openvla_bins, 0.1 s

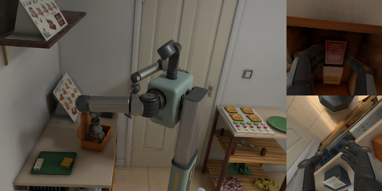R -99 153 1979, -17 90 41, -60 23 -76, 34, tips 0 -26 145, 23 25 147, 0 25 147, -23 25 147. L -341 324 1770, -8 89 44, -98 -15 13, 46, tips 0 33 145, 23 -30 147, 0 -31 147, -23 -30 147. Base. Camera 1972, 8 -89 -44

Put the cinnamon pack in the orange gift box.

128 128 128 128 128 128 68 128 128 128 128 128 128 128 128 128 128 128 128 128 128 128 128 128 128 98 128 129 128 128 128 128 128 128 128 128 128 128 128 128 128
